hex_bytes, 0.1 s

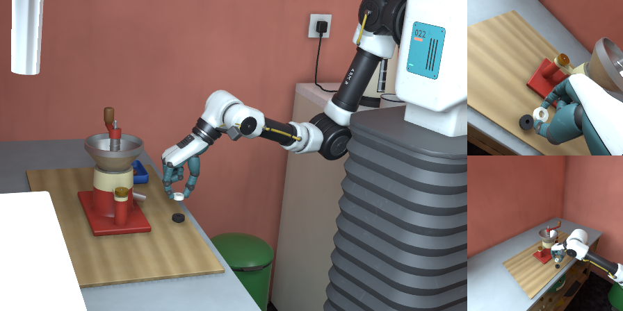R -73 633 1512, -1 100 0, -90 -1 -43, 9, tips 15 30 124, 16 64 125, 6 44 64, -10 41 57, -21 41 52. Base. Camera 714, 3 33 94, 100 -8 0

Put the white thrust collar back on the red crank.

7DC83B6E47FD801839FFF800800800800800800800800800800800800800800800800800800
